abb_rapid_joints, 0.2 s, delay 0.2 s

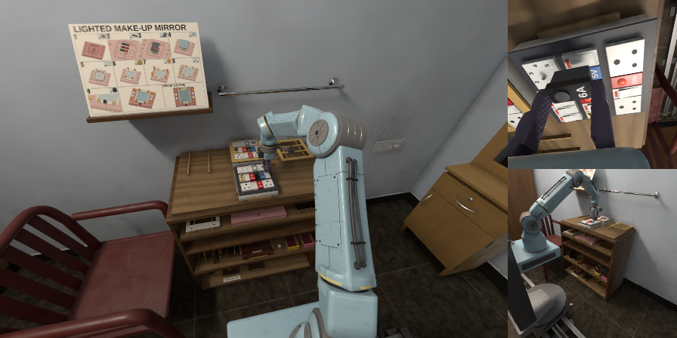R joints 18 46 30 78 -44 74 -96, 662 -11 901, 0 0 -100, -100 -1 0, 44. Torso joints 439. Base. Head -11 40. Camera 24 169 1436, 76 -14 -64, -19 -98 0
MoveAbsJ [17.7,45.5,29.7,77.9,-44.0,73.7,-95.7], vmax, fine, tool0;
g_MoveTo 43.6;
Set_torso [438.6];
Set_base [0.0,0.0,0.0];
Set_head [-10.7,39.8];

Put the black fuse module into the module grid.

MoveAbsJ [14.2,45.1,29.8,80.4,-43.5,71.4,-90.4], vmax, fine, tool0;
g_MoveTo 35.2;
Set_head [-10.8,39.8];
